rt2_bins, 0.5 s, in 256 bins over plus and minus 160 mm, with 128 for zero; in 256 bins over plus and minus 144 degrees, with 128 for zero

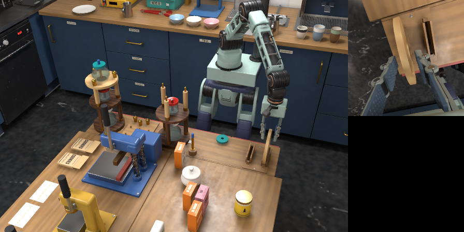R 514 312 149, 0 0 -100, 2 -100 0, 38. Base. Camera 1775 402 1172, -74 -31 -60, -37 93 -3

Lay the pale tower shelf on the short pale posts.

0 128 128 128 128 128 128 255 128 128 128
